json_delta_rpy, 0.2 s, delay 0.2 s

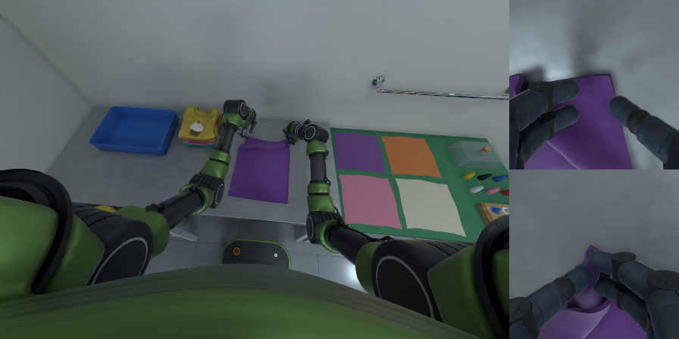R 682 -122 54, 37 9 -92, -60 -74 -31, 0, tips 0 -9 145, 12 4 146, -12 6 147. L 694 92 52, 1 0 -100, 83 -55 1, 23, tips 0 20 145, 12 -20 146, -12 -19 146. Base. Head 5 62. Camera 99 6 784, 46 4 -88, 9 -100 0

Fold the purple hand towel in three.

{"left": {"position": {"x": -1.2, "y": -0.4, "z": -9.6}, "rotation": {"roll": 0.0, "pitch": 0.0, "yaw": 1.0}, "grip": 0.19, "index": {"index_x": 0.0, "index_y": 1.7, "index_z": 1.0}, "middle": {"middle_x": 0.0, "middle_y": -1.6, "middle_z": 0.0}}}
